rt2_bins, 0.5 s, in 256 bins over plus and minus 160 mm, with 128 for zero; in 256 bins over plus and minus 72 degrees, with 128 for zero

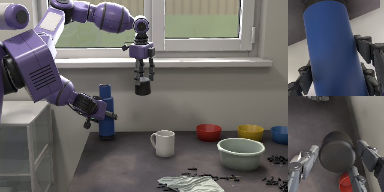R 544 -556 301, 18 -2 -98, 84 -51 16, 66. L 594 -387 108, 82 -34 -47, 38 92 0, 73. Camera -1140 -530 602, 97 -2 -22, -2 -100 0

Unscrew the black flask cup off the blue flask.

0 127 40 89 125 115 97 143 141 133 121 128 129 132 144
